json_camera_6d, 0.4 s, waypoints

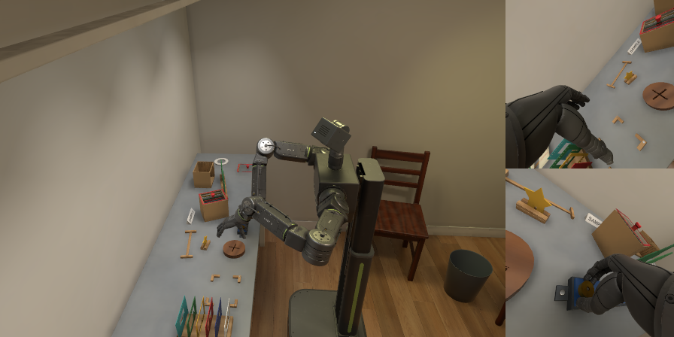R -55 307 1825, 2 86 50, -80 -29 52, 29, tips 13 18 105, 20 60 105, 6 60 106, -8 36 47, -18 35 43. L -83 270 1427, 2 86 50, 96 13 -26, 81, tips 13 10 103, 18 -89 104, 3 -90 105, -11 -90 102, -24 -88 86. Base. Camera 2079, -2 -86 -50
{"right": {"position": [-0.055, 0.307, 1.825], "rotation": [-0.595, 0.415, -0.688, -0.804, -0.286, 0.522], "gripper": 0.029, "thumb": [0.013, 0.018, 0.105], "index": [0.020, 0.060, 0.105], "middle": [0.006, 0.060, 0.106], "ring": [-0.008, 0.036, 0.047], "little": [-0.018, 0.035, 0.043]}, "left": {"position": [-0.083, 0.270, 1.427], "rotation": [0.291, -0.487, 0.824, 0.957, 0.133, -0.259], "gripper": 0.081, "thumb": [0.013, 0.010, 0.103], "index": [0.018, -0.089, 0.104], "middle": [0.003, -0.090, 0.105], "ring": [-0.011, -0.090, 0.102], "little": [-0.024, -0.088, 0.086]}, "base": [0.000, 0.000, 0.000]}

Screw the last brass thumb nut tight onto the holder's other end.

{"right": {"position": [-0.053, 0.307, 1.825], "rotation": [0.246, 0.482, -0.841, -0.969, 0.141, -0.202], "gripper": 0.030, "thumb": [0.012, 0.018, 0.105], "index": [0.020, 0.060, 0.105], "middle": [0.006, 0.060, 0.105], "ring": [-0.008, 0.034, 0.051], "little": [-0.017, 0.033, 0.047]}, "left": {"position": [-0.084, 0.270, 1.428], "rotation": [0.291, -0.486, 0.824, 0.957, 0.133, -0.259], "gripper": 0.081, "thumb": [0.013, 0.010, 0.103], "index": [0.018, -0.089, 0.104], "middle": [0.003, -0.090, 0.105], "ring": [-0.011, -0.090, 0.102], "little": [-0.024, -0.088, 0.086]}, "base": [0.000, 0.000, 0.000]}
